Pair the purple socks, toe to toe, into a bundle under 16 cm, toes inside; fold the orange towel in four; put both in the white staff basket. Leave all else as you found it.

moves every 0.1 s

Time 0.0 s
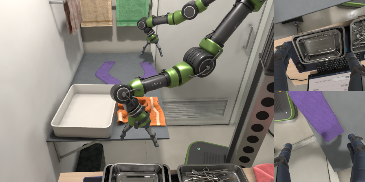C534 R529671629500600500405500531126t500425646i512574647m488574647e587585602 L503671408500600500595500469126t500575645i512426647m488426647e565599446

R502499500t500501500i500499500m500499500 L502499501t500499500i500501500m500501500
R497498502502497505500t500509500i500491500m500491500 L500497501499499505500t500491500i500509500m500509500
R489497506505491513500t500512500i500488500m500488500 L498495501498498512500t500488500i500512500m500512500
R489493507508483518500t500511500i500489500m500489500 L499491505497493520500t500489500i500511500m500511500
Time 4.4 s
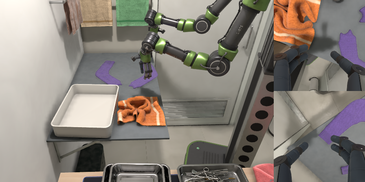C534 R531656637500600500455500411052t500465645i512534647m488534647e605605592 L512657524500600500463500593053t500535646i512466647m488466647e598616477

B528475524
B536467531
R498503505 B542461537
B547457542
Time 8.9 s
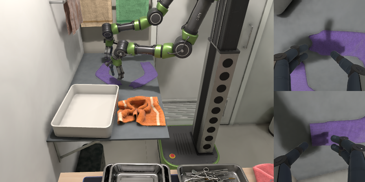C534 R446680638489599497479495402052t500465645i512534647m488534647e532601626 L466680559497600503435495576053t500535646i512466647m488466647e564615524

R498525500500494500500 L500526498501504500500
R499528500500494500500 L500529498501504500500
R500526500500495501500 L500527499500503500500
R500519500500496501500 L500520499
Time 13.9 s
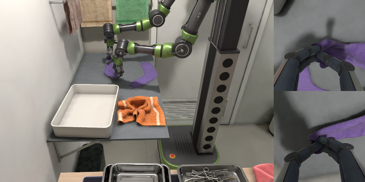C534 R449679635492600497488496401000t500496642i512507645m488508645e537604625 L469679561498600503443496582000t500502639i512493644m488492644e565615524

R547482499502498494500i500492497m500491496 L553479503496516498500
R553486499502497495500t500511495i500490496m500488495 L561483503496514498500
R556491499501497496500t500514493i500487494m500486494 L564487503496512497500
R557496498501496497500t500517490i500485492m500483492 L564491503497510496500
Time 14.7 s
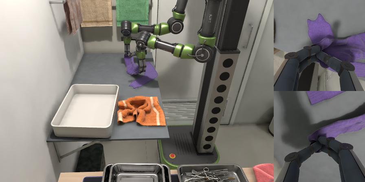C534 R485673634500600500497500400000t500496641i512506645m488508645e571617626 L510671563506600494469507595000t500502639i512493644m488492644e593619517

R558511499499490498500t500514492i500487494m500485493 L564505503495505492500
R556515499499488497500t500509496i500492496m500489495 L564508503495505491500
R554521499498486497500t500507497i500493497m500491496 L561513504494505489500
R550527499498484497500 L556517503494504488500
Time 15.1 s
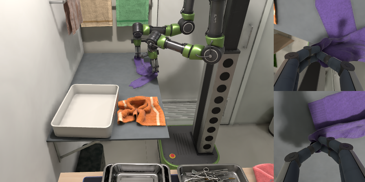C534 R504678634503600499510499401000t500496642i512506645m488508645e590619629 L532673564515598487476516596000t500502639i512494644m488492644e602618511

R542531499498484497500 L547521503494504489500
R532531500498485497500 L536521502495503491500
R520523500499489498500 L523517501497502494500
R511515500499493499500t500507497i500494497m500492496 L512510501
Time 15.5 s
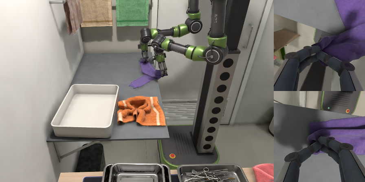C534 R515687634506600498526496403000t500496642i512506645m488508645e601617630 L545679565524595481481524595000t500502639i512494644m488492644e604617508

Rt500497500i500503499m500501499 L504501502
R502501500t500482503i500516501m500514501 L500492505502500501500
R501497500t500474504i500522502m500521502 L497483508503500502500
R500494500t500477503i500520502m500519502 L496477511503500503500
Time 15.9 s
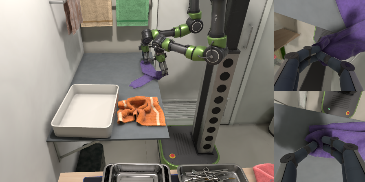C534 R517689634507600497530496405020t500482644i512518646m488518646e603617630 L546678567525595482482523596000t500502639i512494644m488492644e604617508

R497489501500498500500t500487501 L495477512504500503500
R491481504500494501500t500495500i500505500m500505500 L493478515505500505500
R481469508500489502500 L489474523507499507500
R473459514500483502500 L485471533509499509500
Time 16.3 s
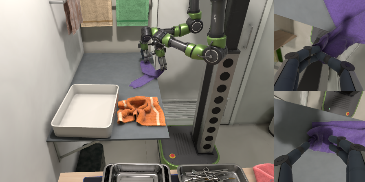C534 R515685635506600498533496406044t500469646i512530647m488529647e602617630 L544672571521597486481518596000t500502639i512494644m488492644e603617508

R469454522500475503500 L480471542509500510500
R469456528500469504500 L477477549508500510500
R472462530500465504500 L475488553506500509500
R476470527501467504500 L475500555505500508500
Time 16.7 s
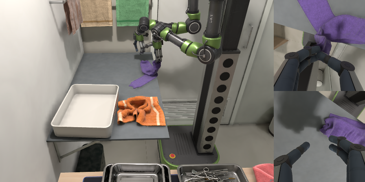C534 R504670643503600498563497422044t500469646i512530647m488530647e599618628 L535663587509600496479506598000t500502639i512494644m488492644e595618513

R484481520501475504500 L476513553504500507500
R491490512501485503500 L477524550503500506500
L479533546502500505500
L481540541
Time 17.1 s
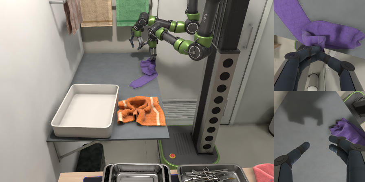C534 R499665649500600500579500438044t500469646i512530647m488530647e598618627 L527669605502600499479501598000t500502639i512494644m488492644e586618523

L484545535501500502500i500518491
L487544528
L491536519501500501500
L495524511t500484490i500517491m500518491
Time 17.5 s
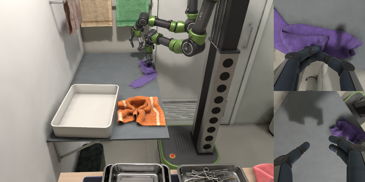C534 R499665649500600500579500439044t500469646i512530647m488530647e598618627 L522684616501600499479501598000t500502639i512494644m488492644e579617532

Lt500496498i500505497m500507497
L500503500t500516504i500488501m500489501
L501498499t500527506i500478502m500479502
L500494498t500529506i500476502m500477502
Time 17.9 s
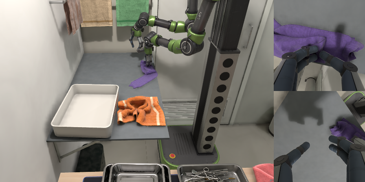C534 R499665649500600500579500439044t500469646i512530647m488530647e598618627 L521686617500600500479500598003t500509641i512489644m488489644e578617533

L500489496500502500500t500517503i500485502m500486502
L497480491500505500500t500506501i500494501
L493470480501511500500m500499500
L489464469501515500500t500505500i500495500m500495500
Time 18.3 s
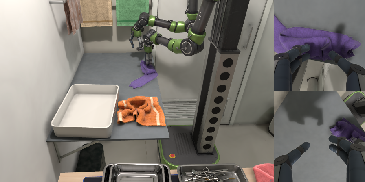C534 R499665649500600500579500439044t500469646i512530647m488530647e598618627 L520682615500600500482500598044t500531646i512470647m488471647e579617532

L484466455501519499500
L480472447501521499500
L477482439501523499500
L475490437501523499500
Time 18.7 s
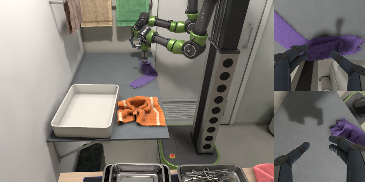C534 R499665648500600500579500439044t500469646i512530647m488530647e598618627 L513671598501600502507498600052t500535645i512466647m488466647e580618526

L474499435501523500500
L474504435501522500500
L475510435501523500500
L476514437500523500500
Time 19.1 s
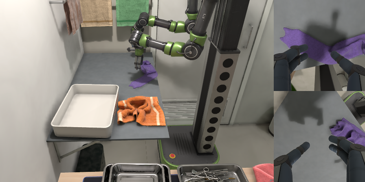C534 R499665648500600500579500439044t500469646i512530647m488530647e598618627 L505671577501600503533496594053t500535645i512466647m488466647e577618523

L477521440500523499500
L479524447500522500500
L484524459501519500500
L490519472501515500500
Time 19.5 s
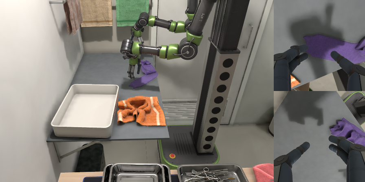C534 R499665648500600500579500439044t500469646i512530647m488530647e598618627 L497679558503600504556495583053t500535645i512466647m488466647e570616522

L495511485
hold
hold
hold
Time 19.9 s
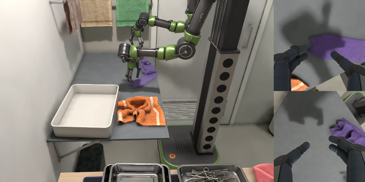C534 R499665648500600500579500439044t500469646i512530647m488530647e598618627 L496682555503600505562494578053t500535645i512466647m488466647e567616522

hold
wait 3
L500500500
hold
hold
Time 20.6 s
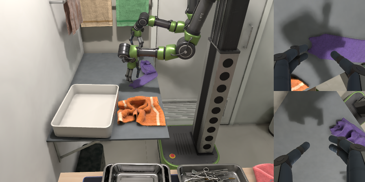C534 R499665648500600500579500439044t500469646i512530647m488530647e598618627 L496682555503600504562495579053t500535645i512466647m488466647e567616522

hold
L501504500
L501509500
L501517500
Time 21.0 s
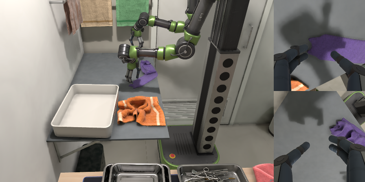C534 R499665648500600500579500439044t500469646i512530647m488530647e598618627 L496684555503600504562495579053t500535645i512466647m488466647e567616522

L501523500
L501523500
L501519500
L501512500
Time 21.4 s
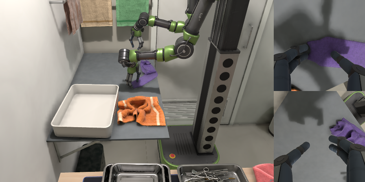C534 R499665648500600500579500439044t500469646i512530647m488530647e598618627 L496691555503600504562495579053t500535645i512466647m488466647e565615523

L501507500t500496500i500504500m500504500
L502503501i500503500
L503503502t500487497i500510498m500510498
L504503503t500477493i500519496m500519496
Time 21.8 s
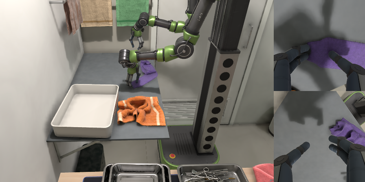C534 R499665648500600500579500439044t500469646i512530647m488530647e598618627 L495692555503600504562496579046t500530645i512469646m488467646e565615523

L504503504t500475491i500521495m500524494
L504501504t500473488i500523493m500527492
L504500504t500480492i500519494m500520494
L504499503t500487495i500515495m500515496
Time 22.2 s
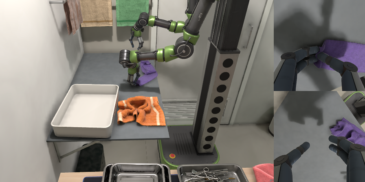C534 R499665648500600500579500439044t500469646i512530647m488530647e598618627 L497693556503600504562495579000t500504636i512491641m488491641e566615523

L504500502t500488496i500513496m500514496
L503500502t500487494i500515495m500516494
Lt500485493i500515494m500516493
L502500502t500484492i500516493m500517492
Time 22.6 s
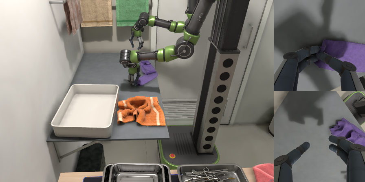C534 R499665648500600500579500439044t500469646i512530647m488530647e598618627 L497693557503600504562495579000t500504639i512492643m488492643e566615523

Li500517492m500518492
L503500501t500483491
Lt500483490i500518491m500519491
L503501501t500482490
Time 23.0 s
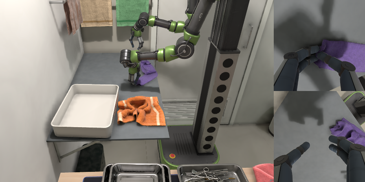C534 R499665648500600500579500439044t500469646i512530647m488530647e598618627 L497693557503600504562495579000t500503639i512492644m488492644e566615523

hold
Li500519491m500520491
L502500500m500520490
L503495503499500501500t500482489
L504487506m500521490
L506472513498500502500i500519490
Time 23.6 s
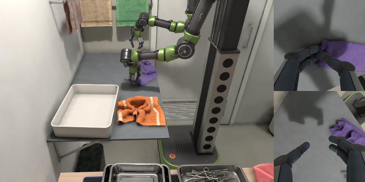C534 R499665648500600500579500439044t500469646i512530647m488530647e598618627 L498691558503600503562496579000t500503640i512493644m488492644e568616523

L508459520497499502500
L511450528497498502500
L513449533498496501500t500481488
L515451538499494501500
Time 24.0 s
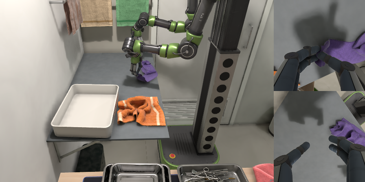C534 R499665648500600500579500439044t500469646i512530647m488530647e598618627 L500679565500600500561499580000t500503640i512493644m488492645e572617524

L516455542500492500500
L518462548500489500500
L519470552501485500500
L521481555501481500500
